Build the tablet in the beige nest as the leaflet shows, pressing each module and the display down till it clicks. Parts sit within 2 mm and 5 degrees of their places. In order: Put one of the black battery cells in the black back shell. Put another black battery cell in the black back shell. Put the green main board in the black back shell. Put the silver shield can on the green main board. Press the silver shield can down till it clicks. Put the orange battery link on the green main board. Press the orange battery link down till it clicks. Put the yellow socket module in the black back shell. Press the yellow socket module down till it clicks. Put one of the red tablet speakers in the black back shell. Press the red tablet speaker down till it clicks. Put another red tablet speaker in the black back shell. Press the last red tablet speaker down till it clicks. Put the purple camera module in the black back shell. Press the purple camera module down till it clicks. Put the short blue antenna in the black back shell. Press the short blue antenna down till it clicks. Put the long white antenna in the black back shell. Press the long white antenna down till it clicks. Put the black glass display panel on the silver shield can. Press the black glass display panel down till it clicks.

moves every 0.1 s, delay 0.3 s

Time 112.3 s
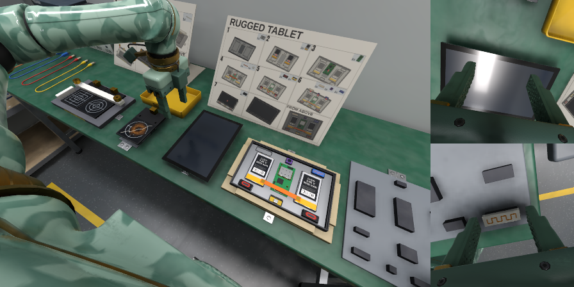C553 R620609233500600500588500453058e626537163 L474582341500600500548500588066e405530318

R499500500500500500460
R500500500500500500460
R500500499500500500490
R500497499500500500490
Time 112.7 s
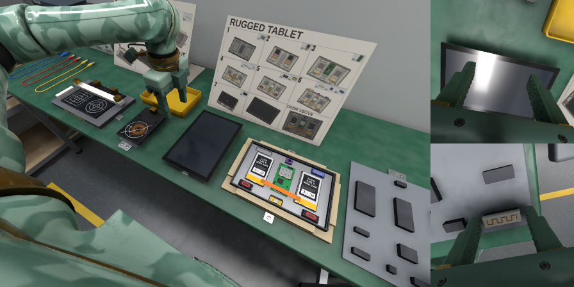C553 R620610233500600500588500452045e626537163 L474582341500600500548500588066e405530318

R500493499500500500490
R499489501
R498486502
R492487508
R483490518
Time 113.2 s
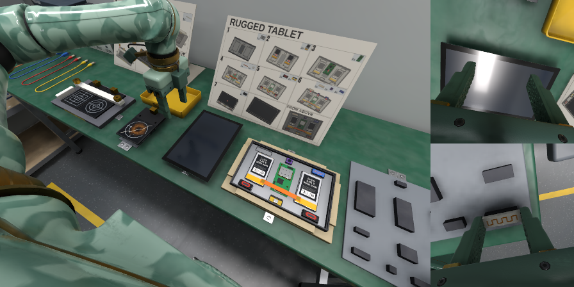C553 R620608233500600500588500452045e626536163 L474582341500600500548500588066e405530318

R474494529
R466497538
R460499544
R459500546e507513563
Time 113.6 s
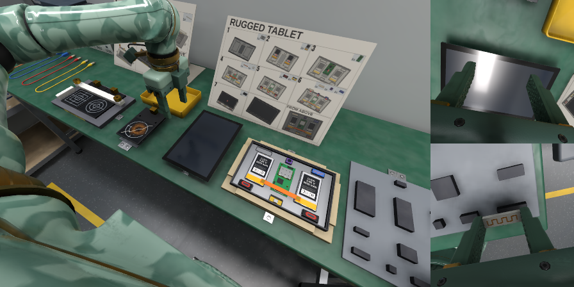C553 R614603239500600500588500452045e629539171 L474582341500600500548500588066e405530318

R459500545
R459499545
R457499545501500501500
R458499545
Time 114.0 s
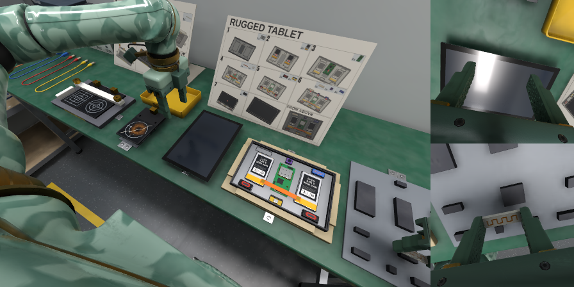C553 R599603256501600499588499452045e632544191 L474582341500600500548500588066e405530318

R459500545
R459500546
R458500546
R459499545
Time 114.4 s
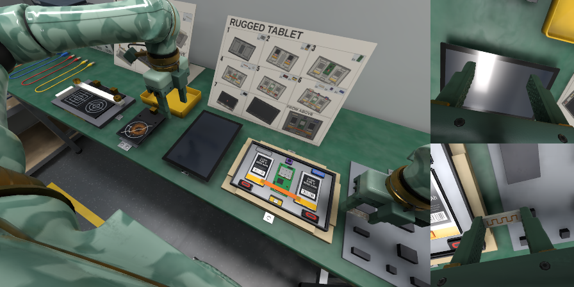C553 R581603276500600500588499452045e627548220 L474582341500600500548500588066e405530318

R459500545
R459501546
R460501545
R463501541
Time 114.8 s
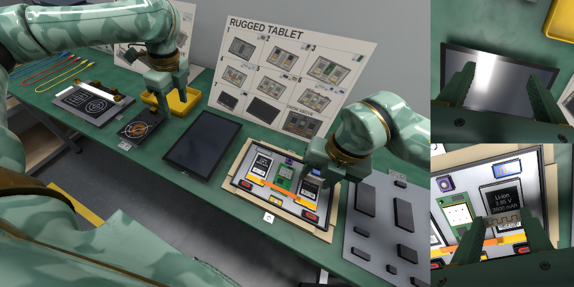C553 R561603298501600499588499452045e608549249 L474583341500600500548500588066e405530318

R471501533
R482501522
R491501512
hold
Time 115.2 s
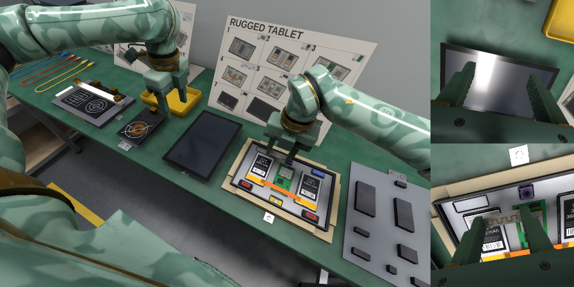C553 R545604315501600499588499452045e593549261 L474583341500600500548500588066e405530318

R501500501
hold
hold
hold
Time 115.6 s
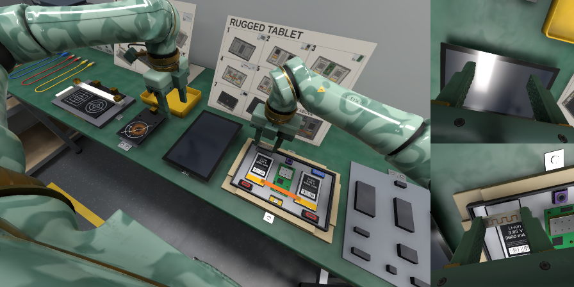C553 R540604321501600500588500452045e585548265 L474583341500600500548500588066e405530318

R501504500
R501509500499499500500
R501510500
R501509500500500499500
